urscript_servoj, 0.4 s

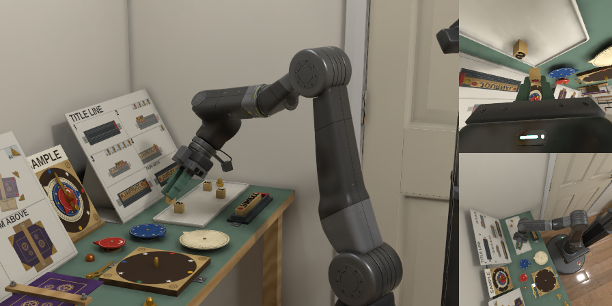R joints 29 25 76 44 71 -86, 555 -163 70, 48 48 -73, -71 71 0, 21. Torso joints 204. Base. Camera -9 1354 584, 25 -94 -25, -97 -26 0
servoj([0.5108, 0.4305, 1.3306, 0.7677, 1.2465, -1.5026])
rq_move(207)
set_torso([0.204])
set_base([0.000, 0.000, 0.0000])

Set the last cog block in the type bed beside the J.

servoj([0.5381, 0.2480, 1.5580, 0.6911, 0.8924, -1.1394])
rq_move(255)
set_base([0.000, 0.000, 0.0001])
